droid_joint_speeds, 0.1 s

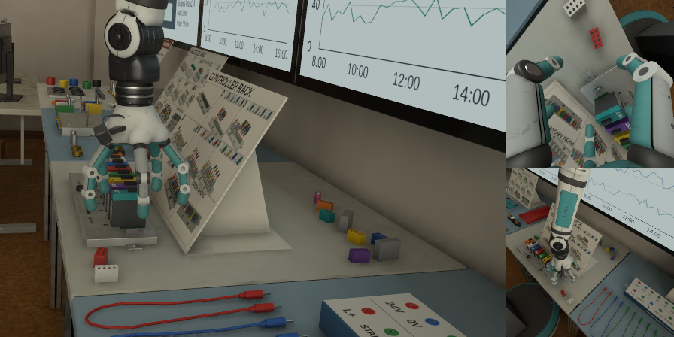R joints 52 72 120 -9 -14 -133, 263 -240 868, 5 -1 -100, -1 100 -1, 131, tips 0 -73 147, 70 -23 147, 43 59 146, -43 59 147, -70 -23 147. Torso joints 983. Base. Camera 124 -1185 1160, 32 92 -24, 95 -31 9

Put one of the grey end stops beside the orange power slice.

[0.00, -0.28, -0.05, -0.05, 0.38, 0.24, 0.27, 0.000, 0.034, 0.000, -0.030, 0.020, 0.000, -0.022, -0.032, 0.000, 0.021, -0.031, 0.000, 0.030, 0.010, 0.000, 0.000, 0.000, 0.000, 0.00]
